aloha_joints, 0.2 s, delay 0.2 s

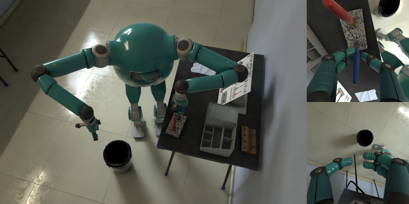R joints 112 92 -95 123 95 -72 -134, 425 -303 846, 0 0 -100, -99 -13 0, 21, tips 0 -20 129, 12 19 130, -12 18 130. L joints 98 76 -68 142 -88 86 -45, 334 180 864, -1 0 -100, -69 -72 0, 14, tips 0 16 145, 12 -15 147, -12 -15 147. Torso joints 396. Base. Camera 1070 -5 2178, -52 3 -85, 9 100 -2
[1.710, 1.328, -1.183, 2.473, -1.529, 1.505, -0.788, 0.11, 0.000, 0.016, 0.145, 0.012, -0.015, 0.147, -0.012, -0.015, 0.147, 1.954, 1.605, -1.656, 2.145, 1.658, -1.258, -2.333, 0.17, 0.000, -0.020, 0.129, 0.012, 0.019, 0.130, -0.012, 0.018, 0.130, 0.396, 0.000, 0.000, 0.000]

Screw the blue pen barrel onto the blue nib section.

[1.722, 1.335, -1.200, 2.464, -1.526, 1.487, 0.094, 0.11, 0.000, 0.016, 0.145, 0.012, -0.014, 0.146, -0.012, -0.015, 0.147, 1.955, 1.606, -1.655, 2.145, 1.658, -1.258, -2.333, 0.17, 0.000, -0.020, 0.129, 0.012, 0.019, 0.130, -0.012, 0.018, 0.130, 0.396, 0.000, 0.000, 0.000]
